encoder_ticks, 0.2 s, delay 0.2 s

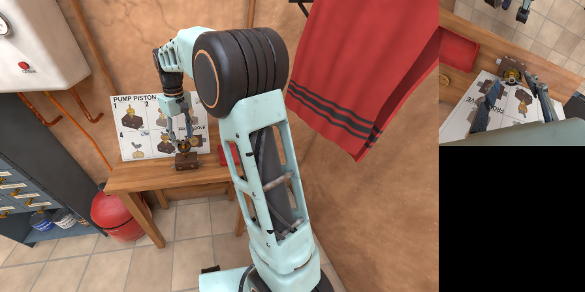R joints -24 26 -2 78 1 76 -18, 523 206 163, -1 0 -100, -65 76 1, 66. Torso joints 233. Base. Camera 4 124 557, 75 -10 -66, -13 -99 0
1779,2346,2029,2935,2060,2918,1839,66,233,0,0,2048

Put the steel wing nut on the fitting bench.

1753,2348,1991,2934,2078,2918,2051,44,233,0,0,2048
